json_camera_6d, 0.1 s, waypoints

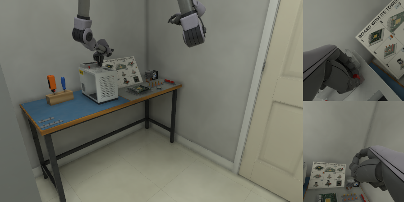R 141 -507 1281, -53 60 60, -17 -77 62, 0, tips 33 78 95, 26 110 121, 5 40 64, -11 38 58, -27 36 55. L -433 -308 1589, -12 86 49, 51 48 -71, 4, tips 15 -38 124, 22 -60 127, 5 -54 125, -12 -42 56, -27 -39 52. Base. Camera 1353, 1 -92 -38
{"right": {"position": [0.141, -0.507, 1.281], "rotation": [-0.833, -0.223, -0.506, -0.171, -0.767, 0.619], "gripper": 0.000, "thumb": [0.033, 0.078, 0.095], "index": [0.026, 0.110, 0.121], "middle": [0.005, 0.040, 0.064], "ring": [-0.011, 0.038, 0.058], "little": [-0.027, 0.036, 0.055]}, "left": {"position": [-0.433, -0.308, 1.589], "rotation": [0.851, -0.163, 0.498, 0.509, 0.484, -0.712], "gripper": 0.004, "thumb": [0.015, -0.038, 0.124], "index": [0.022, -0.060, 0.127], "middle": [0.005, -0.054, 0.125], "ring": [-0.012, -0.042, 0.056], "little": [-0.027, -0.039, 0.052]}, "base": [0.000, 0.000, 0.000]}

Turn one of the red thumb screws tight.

{"right": {"position": [0.142, -0.507, 1.281], "rotation": [-0.836, -0.232, -0.497, -0.162, -0.762, 0.627], "gripper": 0.000, "thumb": [0.033, 0.078, 0.095], "index": [0.026, 0.110, 0.121], "middle": [0.005, 0.040, 0.064], "ring": [-0.011, 0.038, 0.058], "little": [-0.027, 0.035, 0.055]}, "left": {"position": [-0.430, -0.309, 1.590], "rotation": [0.989, 0.146, -0.001, -0.074, 0.493, -0.867], "gripper": 0.000, "thumb": [0.016, -0.048, 0.121], "index": [0.020, -0.049, 0.123], "middle": [0.005, -0.049, 0.123], "ring": [-0.012, -0.042, 0.056], "little": [-0.027, -0.040, 0.051]}, "base": [0.000, 0.000, 0.000]}
